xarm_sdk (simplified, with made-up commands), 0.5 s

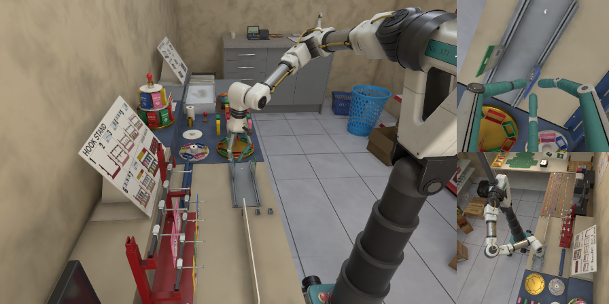R 452 -409 108, 7 0 -100, 100 0 7, 21, tips 0 -18 200, 14 9 200, -14 9 200. Base. Camera 531 526 760, -5 -83 -55, -100 6 0
arm.set_servo_cartesian([451.8, -409.0, 107.6, 176.2, 0.0, 89.9])
arm.set_gripper_position(104)
arm.move_thumb(0.0, -18.0, 200.0)
arm.move_index(14.4, 8.6, 199.7)
arm.move_middle(-14.0, 8.6, 199.8)
base.move(0.0, 0.0, 0.0)

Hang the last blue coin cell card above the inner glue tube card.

arm.set_servo_cartesian([452.1, -408.2, 101.3, 175.7, 0.0, 89.9])
arm.set_gripper_position(0)
arm.move_thumb(0.0, -5.7, 200.0)
arm.move_index(4.7, 2.9, 199.7)
arm.move_middle(-4.4, 2.9, 199.8)
